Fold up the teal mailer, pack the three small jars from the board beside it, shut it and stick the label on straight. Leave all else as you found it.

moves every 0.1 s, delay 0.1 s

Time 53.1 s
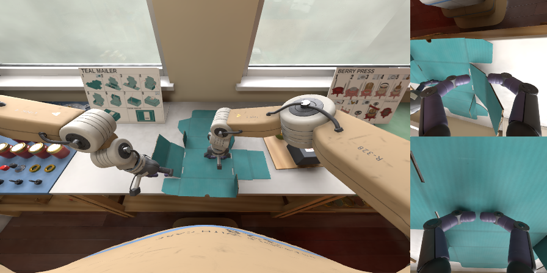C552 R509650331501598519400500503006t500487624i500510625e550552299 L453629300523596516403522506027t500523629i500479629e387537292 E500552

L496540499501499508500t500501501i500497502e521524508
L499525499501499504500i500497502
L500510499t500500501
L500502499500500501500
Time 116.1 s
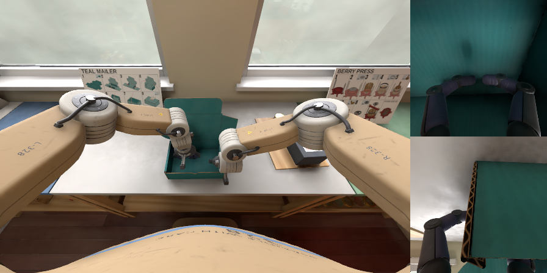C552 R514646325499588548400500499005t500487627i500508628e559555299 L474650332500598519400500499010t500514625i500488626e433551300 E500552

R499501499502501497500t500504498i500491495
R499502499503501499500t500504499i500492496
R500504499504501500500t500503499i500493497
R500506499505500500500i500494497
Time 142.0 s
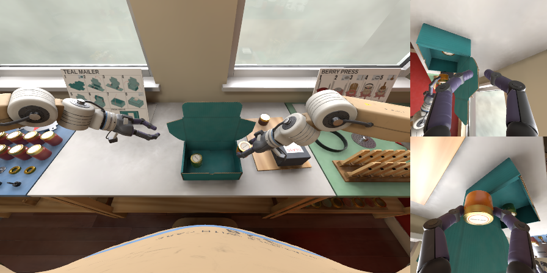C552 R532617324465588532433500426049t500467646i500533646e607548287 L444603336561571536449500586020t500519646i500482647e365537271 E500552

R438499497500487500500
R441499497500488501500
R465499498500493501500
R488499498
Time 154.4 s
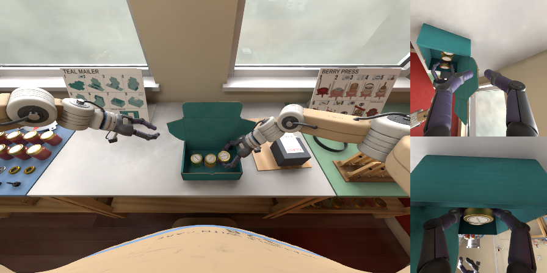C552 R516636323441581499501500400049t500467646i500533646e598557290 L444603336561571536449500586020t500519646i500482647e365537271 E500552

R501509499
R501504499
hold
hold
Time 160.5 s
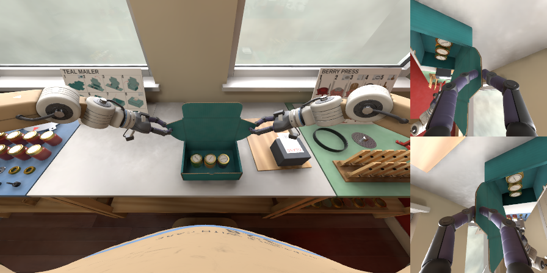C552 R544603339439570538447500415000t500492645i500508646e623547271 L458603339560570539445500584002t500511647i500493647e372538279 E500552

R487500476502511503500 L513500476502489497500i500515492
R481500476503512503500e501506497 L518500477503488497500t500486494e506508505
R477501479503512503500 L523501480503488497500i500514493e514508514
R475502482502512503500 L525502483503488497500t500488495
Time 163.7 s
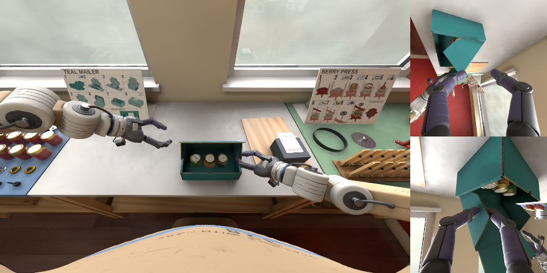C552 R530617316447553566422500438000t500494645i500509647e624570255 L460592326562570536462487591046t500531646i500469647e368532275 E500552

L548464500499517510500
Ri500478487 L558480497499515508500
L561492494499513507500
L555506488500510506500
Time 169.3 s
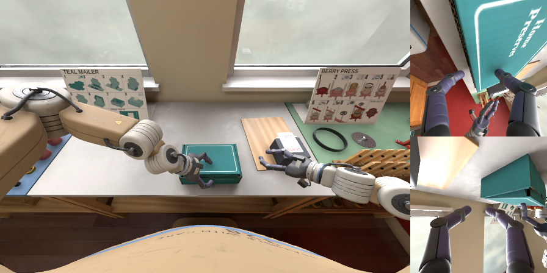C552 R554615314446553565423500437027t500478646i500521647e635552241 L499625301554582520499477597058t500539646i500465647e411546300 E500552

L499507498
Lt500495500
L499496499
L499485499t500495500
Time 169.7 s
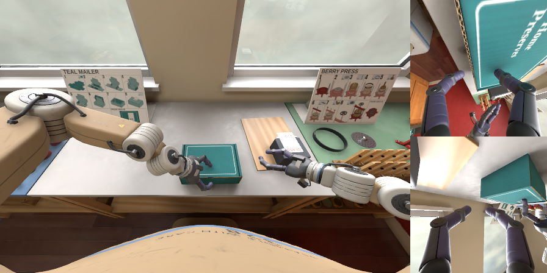C552 R554614314446553565423500437027t500478646i500521647e635552242 L500628301554582518499479598057t500538646i500465647e411549300 E500552

L500479499t500498500
L499486499t500501500
L499495499t500502500
hold
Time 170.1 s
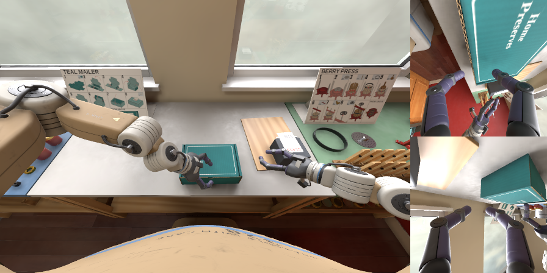C552 R554614314446553565423500437027t500478646i500521647e635552241 L499622301554582518499479598053t500534646i500465647e411545300 E500552

hold
R502488501499498498500t500505500i500495500 L496474500499498498500t500490500i500509500
R505479503498497497500 L491453500496495496500t500488500i500512500e485465499
R507475503498496497500t500505500i500495500 L482456501491491492500t500488500i500512500
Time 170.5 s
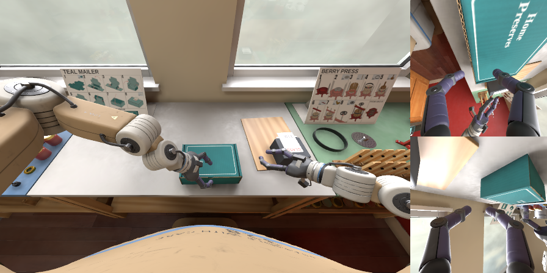C552 R554613314446554565423500436025t500479646i500521647e635550241 L499618301555582518497480598051t500534646i500466647e409542300 E500552

R507475503498496496500t500502499i500497499 L474469503487486488500t500497499i500504499
R506475503497496496500t500506498i500491497 L469478504485484486500t500493498i500510498
R506476504497496496500t500503499i500496499 L468484504484484486500t500497499i500503499
R507476504497496496500t500506498i500492497 L470486504484484486500t500493499i500509498
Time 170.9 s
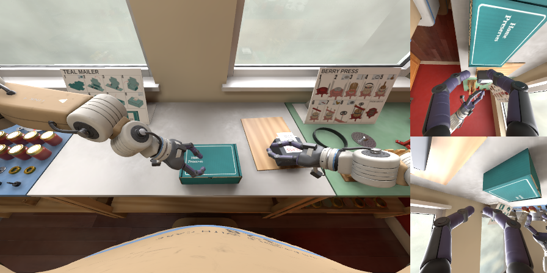C552 R557603316445559560427502431013t500485645i500514646e636543240 L489603302564575516477499597029t500523645i500477646e391536294 E500552

R508476504497497496500t500498501i500503501 L471486504484483486500t500502501i500498501
R507476503498497496500i500504502 L471486504485484486500
R506476503498496497500 L470486503485484485500i500496502
R506476504497496496500 L469485503485483485500
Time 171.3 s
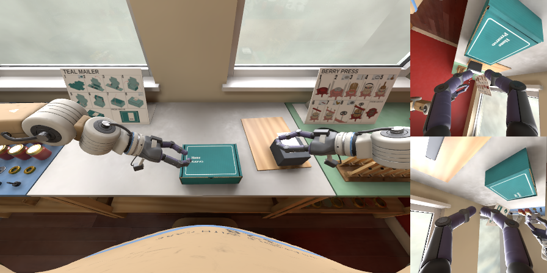C552 R561593318446564555431503428010t500486645i500512645e637539240 L477597305575565516457528586024t500521646i500480646e372540280 E500552

R506476504497496496500 L470486504485484486500
R507476504498496496500 L471486504484484486500
R507476503498496496500 L471486503484484486500
R507475504498496496500 L471486503485484486500
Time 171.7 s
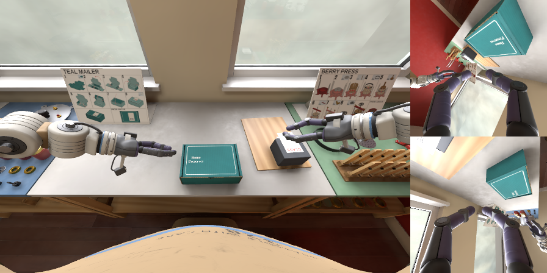C552 R564583320446569549436504424013t500485646i500515647e637538243 L464591307582552523447556564027t500522646i500478647e360542262 E500552

R506476504497496497500 L471486503485484486500
R507477504497497497500 L471486503485483486500
R507476503498497496500 L471486503485483486500
R507476503498496496500e494490518 L473486503485484487500
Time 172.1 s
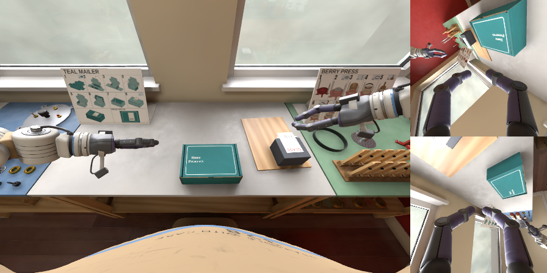C552 R568573322447573543440504420013t500485646i500515647e635536250 L452585309585541533449579534027t500522646i500478647e354540246 E500552

R506479502497496497500e494487516 L476487503487486488500
R503487501498498498500e496490510 L485491501492491492500
R502494500e498494504 L493496500496496496500
R501497500500500499500
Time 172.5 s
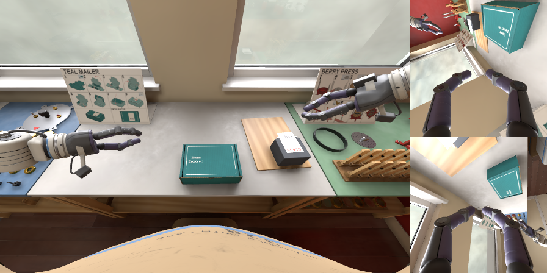C552 R570565323449577538444504417013t500485646i500515647e633532256 L442580311584534543459591509027t500522646i500478647e352538235 E500552

L500499499
hold
hold
R500499498 B500500499
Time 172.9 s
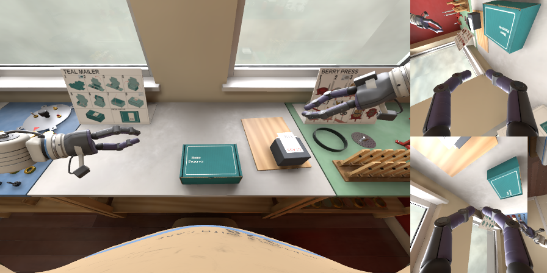C552 R570565323449577538444504417013t500485646i500515647e633531256 L441580310584533543460591508027t500522646i500478647e352538235 E500552

B498498493
B495494481
B491490468
B488487455
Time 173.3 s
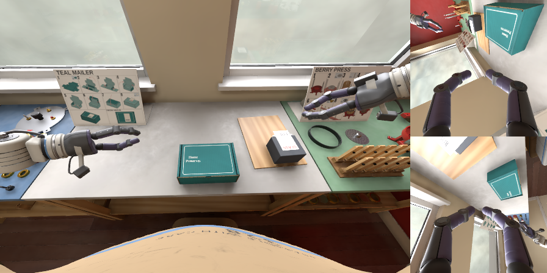C552 R571565323450578538444504417013t500485646i500515647e633531258 L441580310584533543460591508027t500522646i500478647e352538233 E500552

B485484445
B483481435
B481480430
B480479427
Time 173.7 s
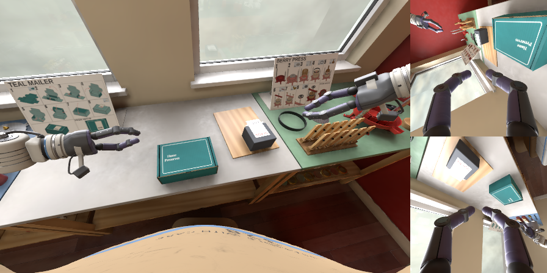C552 R570565323449577538444504417013t500485646i500515647e631531260 L441580310584533543460591508027t500522646i500478647e351538231 E500552

B479478424
B479479426
B481480432
B483482439
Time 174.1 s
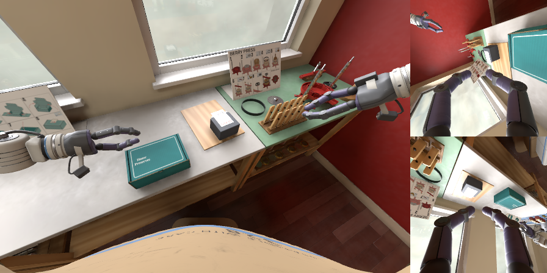C552 R570565323449577538444504417013t500485646i500515647e630531260 L441580310584533543460591508027t500522646i500478647e350538232 E500552

B486485447
B489488458
B492491471
B496496486
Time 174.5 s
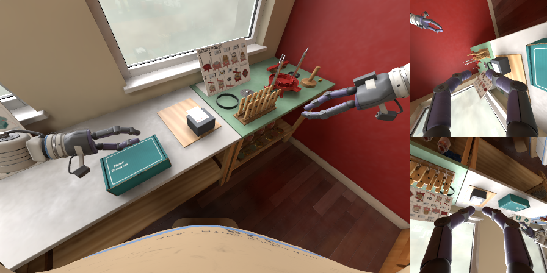C552 R570565323449577538444504417013t500485646i500515647e631531258 L441580311584533543460591508027t500522646i500478647e351538234 E500552

B500499493
B505500488
B510499476
B514498465
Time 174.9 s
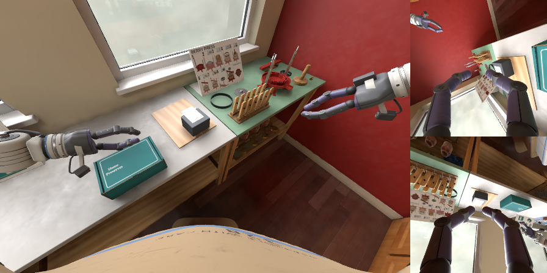C552 R570565324449577538444504417013t500485646i500515647e633531257 L441580311584533543460591508027t500522646i500478647e352538234 E500552

B518497453
B521497444
B524497436
B527496429
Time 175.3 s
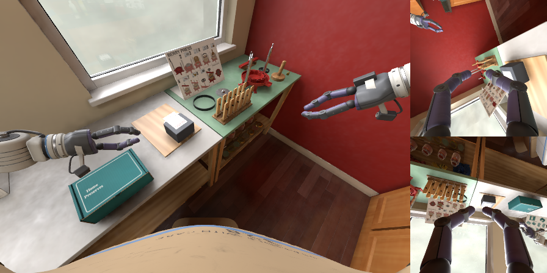C552 R570565323449577538444504417013t500485646i500515647e632531258 L441580311584533543460591508027t500522646i500478647e352538230 E500552

B529495425
B530495422
B529495423
B528495425
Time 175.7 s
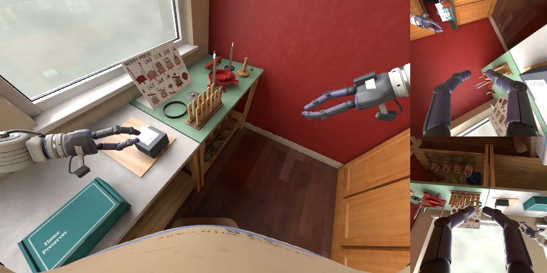C552 R570565323449577538444504417013t500485646i500515647e632531258 L441580311584533543460591508027t500522646i500478647e352538229 E500552

B528495428
B525496435
B522497441
B519497450
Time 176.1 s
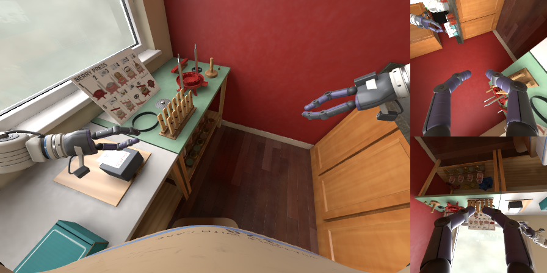C552 R570565323449577538444504417013t500485646i500515647e632531257 L441580310584533543460591508027t500522646i500478647e352538230 E500552

B515498461
B510499474
B506499485
hold
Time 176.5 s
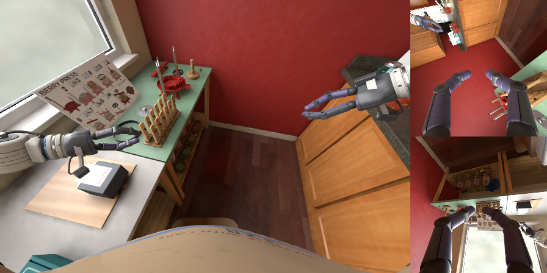C552 R570565323449577538444504417013t500485646i500515647e633531255 L441580310584533543460591508027t500522646i500478647e352538233 E500552

hold
hold
hold
hold
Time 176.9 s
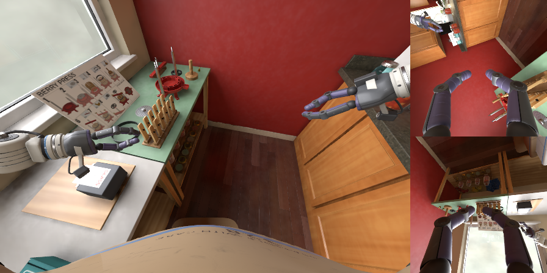C552 R570565323449577538444504417013t500485646i500515647e633531256 L441580310584533543460591508027t500522646i500478647e352538235 E500552

hold
hold
hold
R500503499e499507503 L500503499e500504502
R500510499e498517506 L500510499e500511502
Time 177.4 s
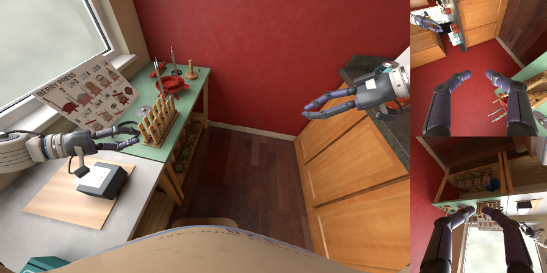C552 R570565323449577538444504417013t500485646i500515647e633531256 L441580310584533543460591508027t500522646i500478647e352538235 E500552

R500518499e498525506 L500518499e500518502
R500523499e499528504 L500523499e500521503
R500524499e499527504 L500524499e500522503
R500521499e499524503 L500521499e500521502
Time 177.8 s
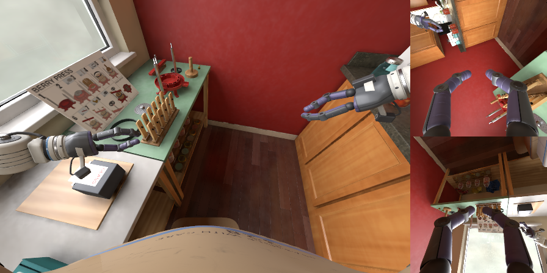C552 R570566323449577538444504417013t500485646i500515647e633535257 L441582310584533543460591508027t500522646i500478647e352539235 E500552

R500517499e499521503 L500517499e500519501
R500517498e499519502 L500517499e500519501
R500517498e500519502 L500518499e500519501
R500517499e500519502 L500517499e500519501
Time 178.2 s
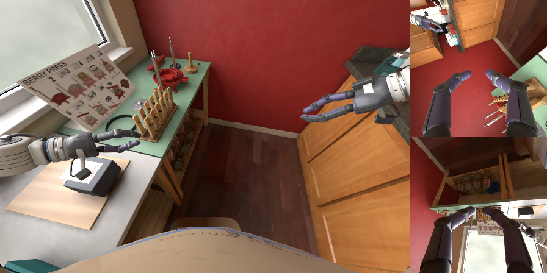C552 R570567322449577538444504417013t500485646i500515647e632536257 L441582310584533543460591508027t500522646i500478647e352539234 E500552

R500512499e499517504 L500512499e500517500
R500505499e499511504 L500505498e500511499
Le499505499
Le500501501
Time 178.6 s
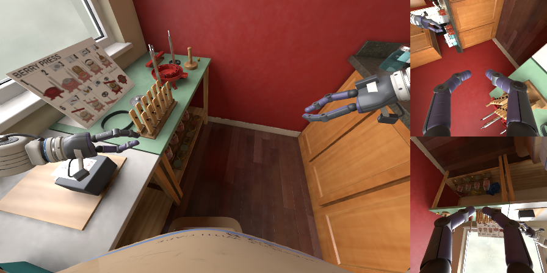C552 R570565321449577538444504417013t500485646i500515647e632535257 L441581309584533543460591508027t500522646i500478647e352538233 E500552

hold
hold
L477500497
L453500494
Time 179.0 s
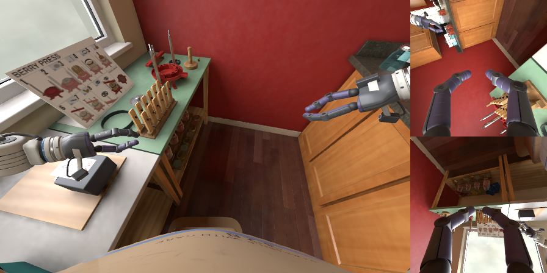C552 R570565322449577538444504417013t500485646i500515647e632535257 L441580309584533543460591508027t500522646i500478647e352538233 E500552

L444500492
L444501493
L444501494
L445500494500500500500
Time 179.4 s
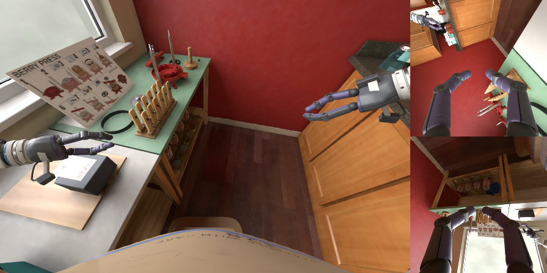C552 R570565322449577538444504417013t500485646i500515647e632535257 L419581306584533544460591508027t500522646i500478647e352534221 E500552

L446500493
L445501493
L444500493
L446500493500500500500
